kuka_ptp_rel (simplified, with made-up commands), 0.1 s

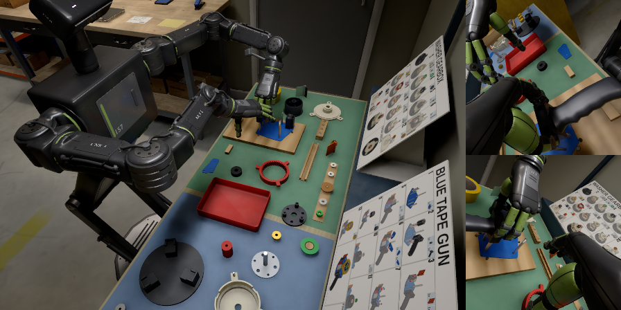R joints 94 2 -96 101 46 -54 67, 422 208 156, 17 19 -97, 63 74 25, 96, tips 15 -12 123, 21 106 124, 4 106 125, -13 107 122, -28 104 102. L joints 89 76 -93 93 126 -79 -77, 397 356 114, -6 0 -100, -1 100 0, 51, tips 15 -14 124, 24 -80 125, 7 -80 125, -10 -43 56, -22 -41 51. Torso joints 435. Base. Camera 713 -524 799, -33 63 -70, 92 40 -7

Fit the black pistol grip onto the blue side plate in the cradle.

L: PTP_REL {A1 -0.34, A2 -0.03, A3 -0.08, A4 -0.07, A5 -0.05, A6 0.31, A7 -0.27}
L: GRIP(36.8)
